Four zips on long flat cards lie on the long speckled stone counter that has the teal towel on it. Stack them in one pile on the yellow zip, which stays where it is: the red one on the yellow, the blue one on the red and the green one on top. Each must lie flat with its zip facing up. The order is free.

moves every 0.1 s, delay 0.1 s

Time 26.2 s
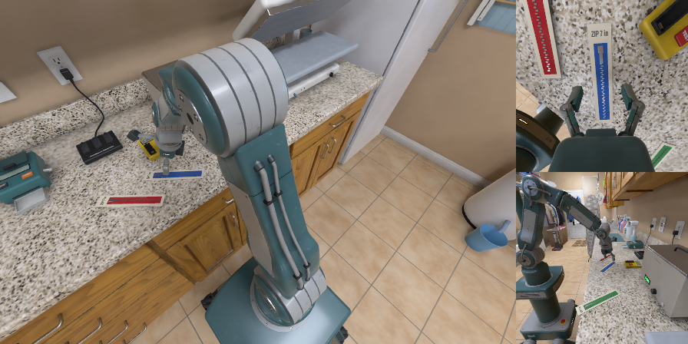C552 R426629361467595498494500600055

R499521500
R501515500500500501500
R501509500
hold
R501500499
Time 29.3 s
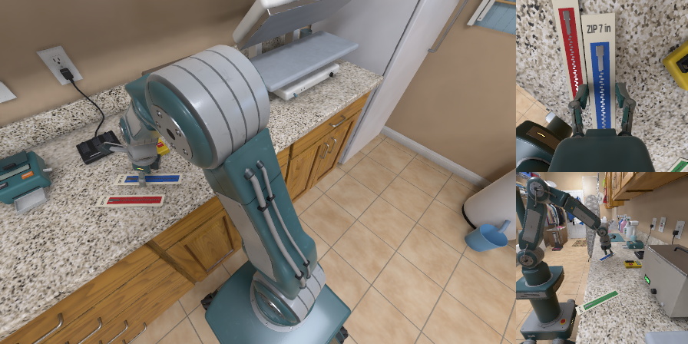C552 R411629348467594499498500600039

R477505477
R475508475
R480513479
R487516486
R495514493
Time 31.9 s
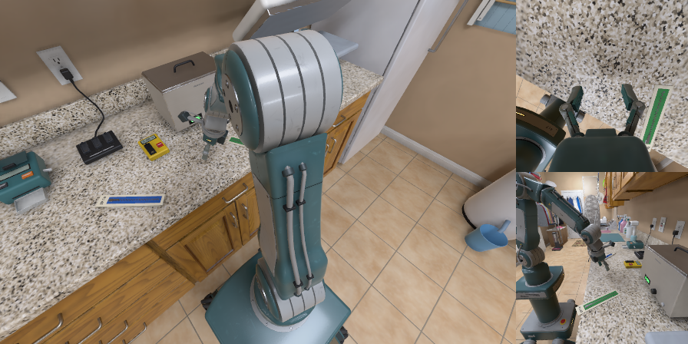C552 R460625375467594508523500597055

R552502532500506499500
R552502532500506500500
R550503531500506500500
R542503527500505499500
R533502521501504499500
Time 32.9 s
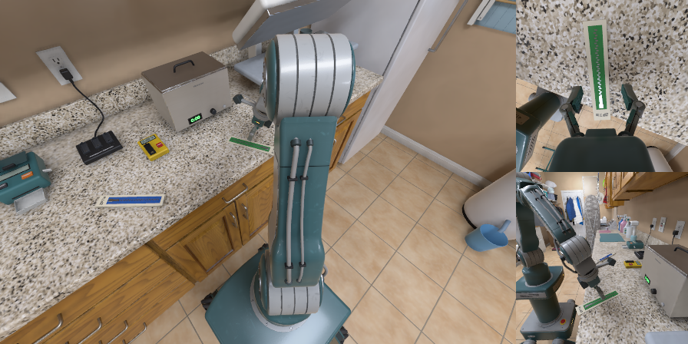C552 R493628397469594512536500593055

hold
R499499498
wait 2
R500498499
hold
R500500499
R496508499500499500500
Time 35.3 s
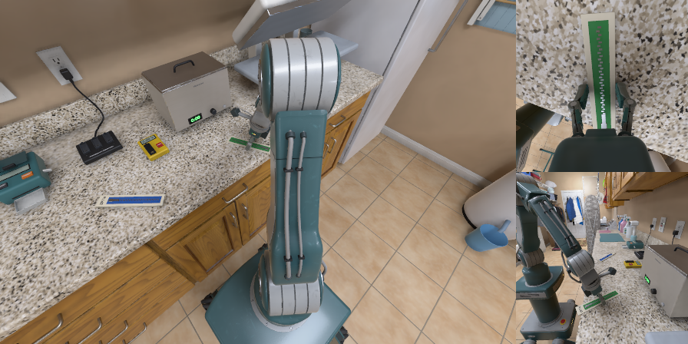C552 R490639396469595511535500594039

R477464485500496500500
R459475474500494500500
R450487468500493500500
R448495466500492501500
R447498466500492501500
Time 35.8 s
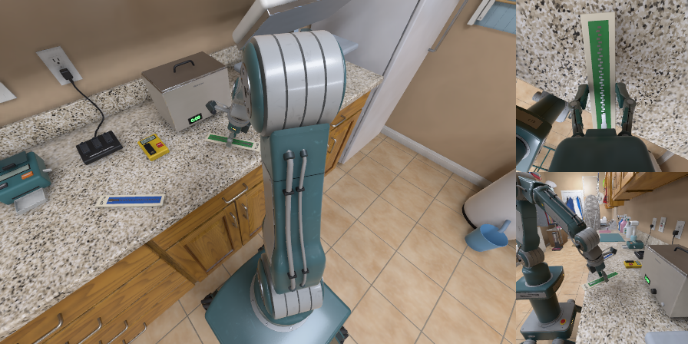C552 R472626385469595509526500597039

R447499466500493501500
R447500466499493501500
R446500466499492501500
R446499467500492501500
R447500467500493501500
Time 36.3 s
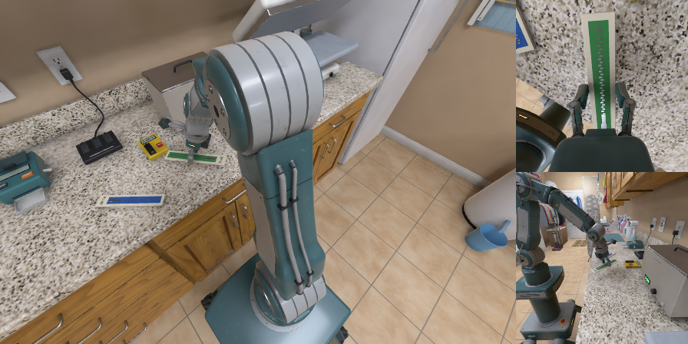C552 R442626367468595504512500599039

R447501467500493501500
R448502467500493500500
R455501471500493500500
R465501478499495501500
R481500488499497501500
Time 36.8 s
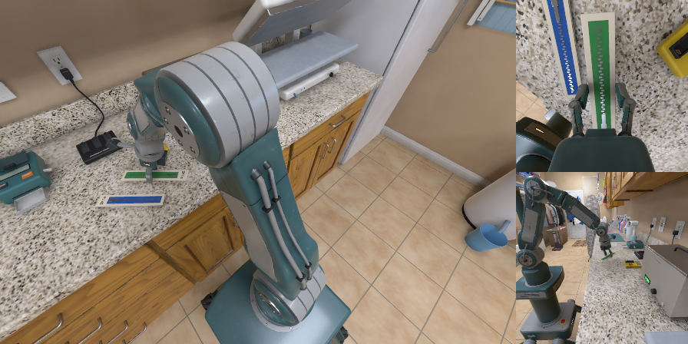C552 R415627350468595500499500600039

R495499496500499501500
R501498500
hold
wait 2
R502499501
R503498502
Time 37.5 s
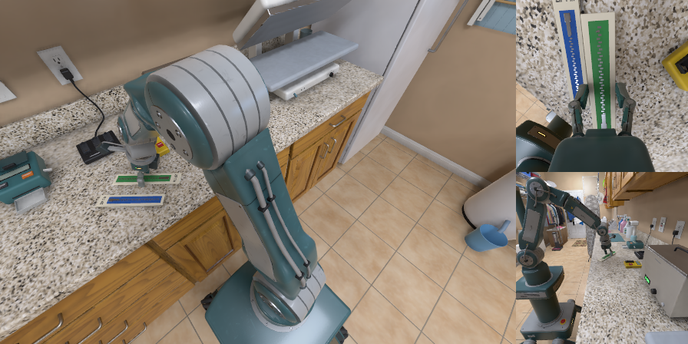C552 R411628348467594499497500600039

R503498501
hold
hold
R493500491
R484502483
R477505477
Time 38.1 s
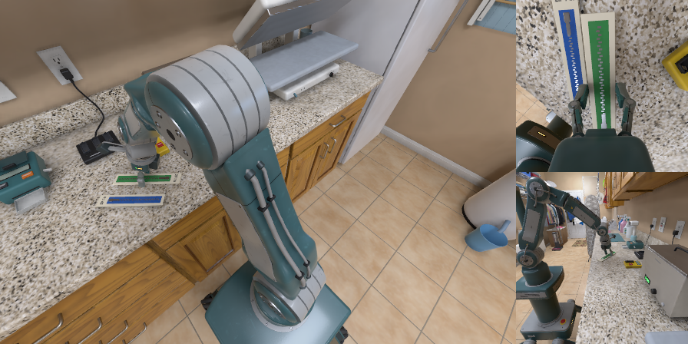C552 R410628347467594499497500600039

R475507474
R480512479
R487516486
R495514493
R500509497500500500516
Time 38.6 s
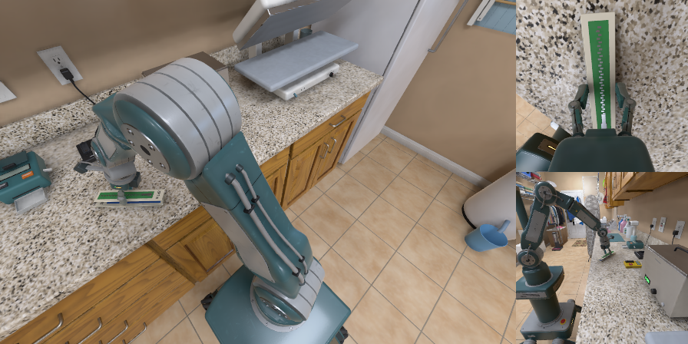C552 R398635336467594499498500600039

hold
hold
hold
hold
hold
R503486499500500500515
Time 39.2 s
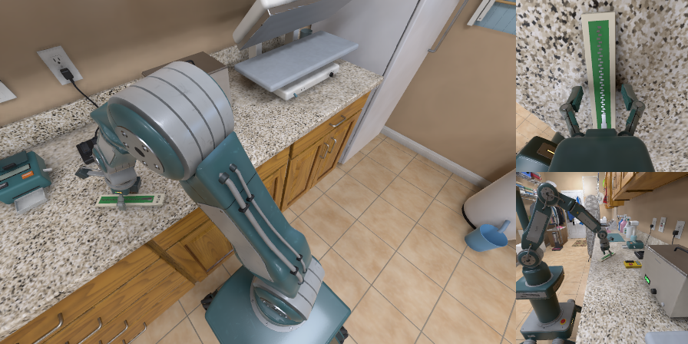C552 R398637335467595499498500600055

R505472498
R512462495
R519458491
R526460487
R530466485
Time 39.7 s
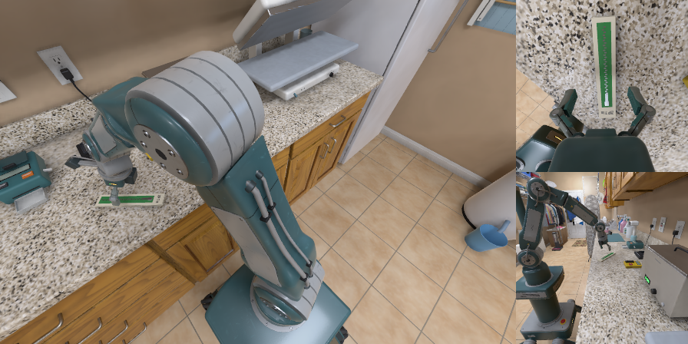C552 R403623333467595499498500600070

R527475486
R521484489
R512492494
hold
hold
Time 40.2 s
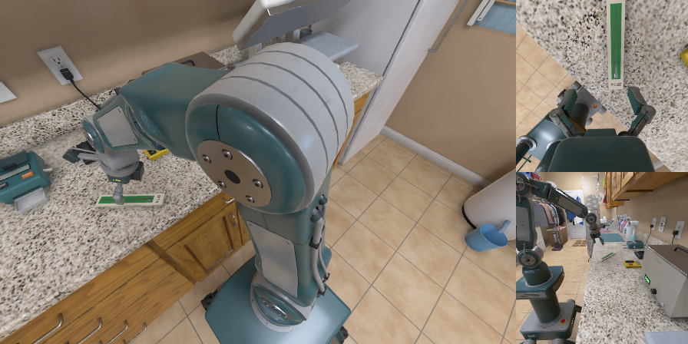C552 R414611327467595500498500600070

hold
hold
hold
hold
hold
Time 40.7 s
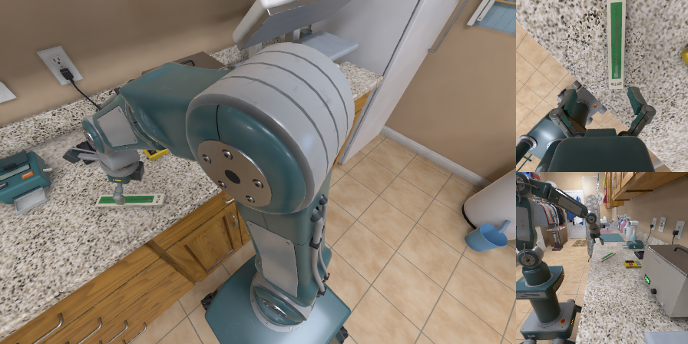C552 R414611327468595499498500600070

hold
hold
hold
hold
hold
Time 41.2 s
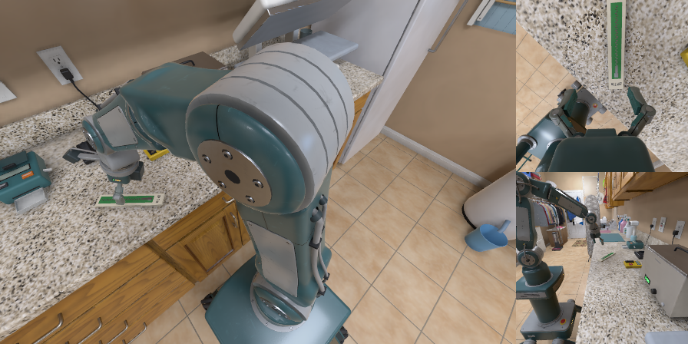C552 R414611327468595499498500600070

done
